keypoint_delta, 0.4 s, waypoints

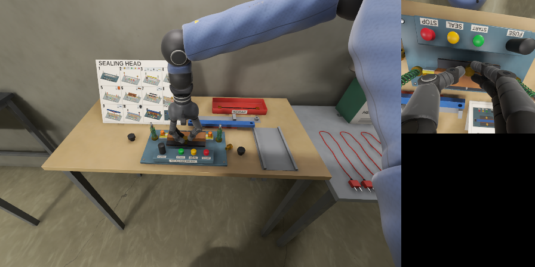R -63 510 516, 0 100 0, -100 0 -1, 12, tips 0 -18 177, 15 14 178, -15 18 178. Base. Head -4 43. Camera 573, 0 69 72, 100 0 0

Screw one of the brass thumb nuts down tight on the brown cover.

R497498500484501487517501515t500512495i500495498m500490496 B500500500
